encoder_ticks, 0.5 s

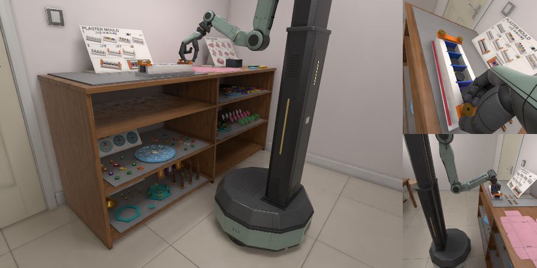R joints -1 2 115 22 -87 -34, 536 103 978, 0 0 -100, 76 65 0, 30, tips 20 32 149, 31 81 150, 9 82 150, -14 49 80. Torso joints 777. Base. Camera -509 1182 1045, 61 -71 -35, -75 -66 2
2034,2074,3354,2302,1058,1659,30,20,32,149,31,81,150,9,82,150,-14,49,80,777,0,0,2048

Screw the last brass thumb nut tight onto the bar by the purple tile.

2031,2071,3357,2294,1063,1672,19,20,36,149,31,73,150,9,74,150,-14,49,79,777,0,0,2048
